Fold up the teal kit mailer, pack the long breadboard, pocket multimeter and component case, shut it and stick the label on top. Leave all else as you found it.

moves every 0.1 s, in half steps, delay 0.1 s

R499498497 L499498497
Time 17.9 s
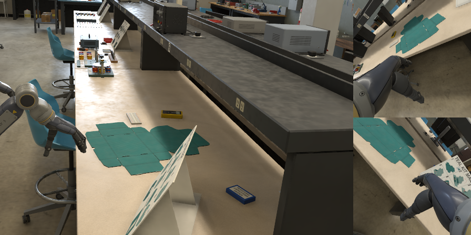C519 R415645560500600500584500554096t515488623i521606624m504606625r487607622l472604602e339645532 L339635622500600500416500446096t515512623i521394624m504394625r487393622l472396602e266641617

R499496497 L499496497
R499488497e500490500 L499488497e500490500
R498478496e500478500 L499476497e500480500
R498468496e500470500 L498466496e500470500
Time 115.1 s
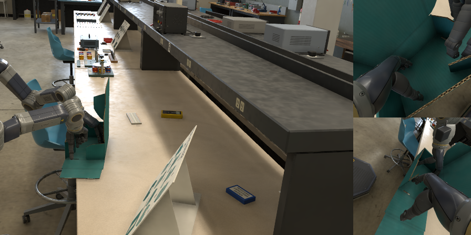C519 R407673621501600500488500599096t515488623i524604625m506606626r490540567l479539560e362627540 L413680666496600501400496503094t515508624i521399626m504399625r488399621l472401605e336656718

R505486503504502501500i500502499
R517464490512506501500i501504498
R519444472518512502500i501506498
R505442447520514502500e446500473
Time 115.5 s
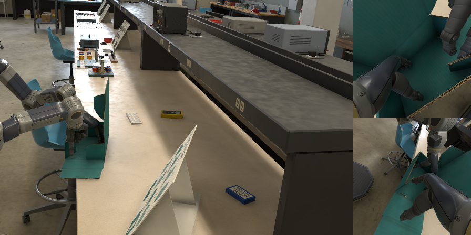C519 R408667621500600506491494599096t515488623i523602625m506606626r490540567l479539560e361627540 L413680666496600501400496503094t515508624i521399626m504399625r488399621l472401605e336656718

R488454433519514501500e426508471
R487476455512510501500i500501500e446508483
R495494487i500498500 Lm500496502
hold
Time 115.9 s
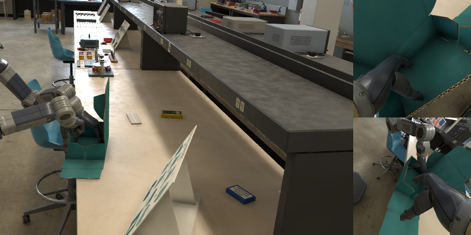C519 R406658611501599517500483599096t515488623i524607624m506606626r490540566l479539560e349628535 L413680666496600501400496503094t515508624i521399626m504398625r488399621l472401605e336656718

Ri500499500
Lm501497502
hold
R503502502
R504502501
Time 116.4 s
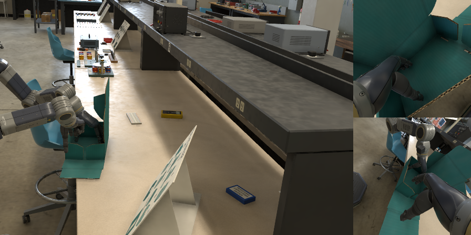C519 R407659611500599517500483599096t515488623i524606624m506606626r490540566l479539560e349628534 L413680666496600501400496503094t515508624i521399626m504399625r488399621l472401605e336656718

hold
R502502501
hold
hold
Lm501497501
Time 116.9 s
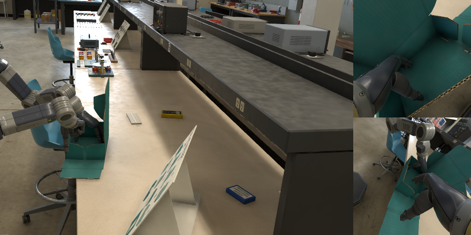C519 R407659611500599517500483599096t515488623i524606624m506606626r490540566l479539560e349628535 L413681666496600501400496503094t515508624i521399626m504399625r488399621l472401605e336656718

hold
hold
hold
hold
Lm501497502
hold
hold
hold
hold
hold
Lm501497503
hold
hold
hold
hold
hold
hold
Lm501497501
hold
hold
hold
Lm501497502
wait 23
R487512469512502501500
R472522435523506499500
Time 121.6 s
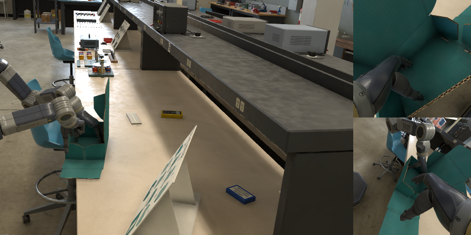C519 R407659610500598518500482598096t515488623i524606624m506606626r490540566l479539560e349628535 L413680666496600501400496503094t515508624i521399626m504399625r488399621l472401605e336656718

R462528413528510498500e391550507 Lm500496502
R460530410528508498500e400552521
R465526420524506500500e436594565
R472522435522506500500e474618601
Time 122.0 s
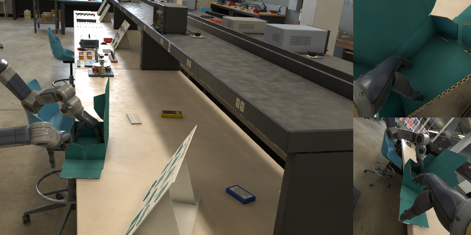C519 R399665592504592538505462592096t515488623i524606624m506606626r490540566l479539560e328640537 L413680666496600501400496503094t515508624i521399626m504398625r488399621l472401605e336656718

R474526443519506501500e496594597
R479544442520506502500e503560573
R486564442526508501500e503536548 Lm501497501
R492586451527508499500
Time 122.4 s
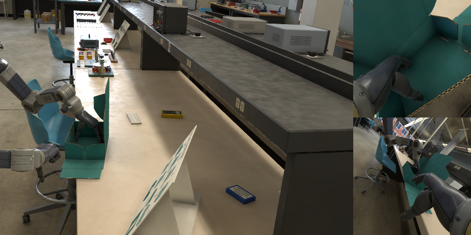C519 R393672579507584554510446584096t515488623i524606624m506606626r490540566l479539560e324660556 L413680666496600500400496503094t515508624i521399626m504398625r488399621l472401605e336656718

R497600462524508497500
R508604478521510498500
R516598494516510499500
R530568509508506498500 Lm501498502
